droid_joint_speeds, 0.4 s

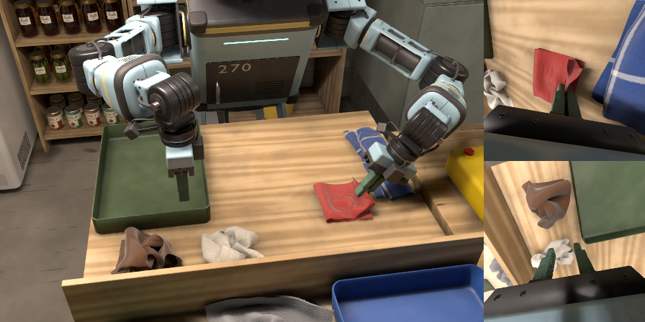R joints 129 28 -86 67 94 -101 -51, 626 -219 164, 0 -1 -100, -100 0 0, 36. L joints 94 46 -62 91 100 -80 36, 549 192 29, -4 -54 -84, 4 84 -54, 3. Torso joints 369. Base. Camera 1396 -199 832, -78 10 -62, 14 99 -1

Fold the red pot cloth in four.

[0.00, 0.00, 0.00, 0.00, 0.00, 0.00, 0.00, 0.67, 0.02, 0.01, 0.01, 0.00, 0.01, -0.02, 0.00, 0.85, 0.000, 0.000, 0.000, 0.000]
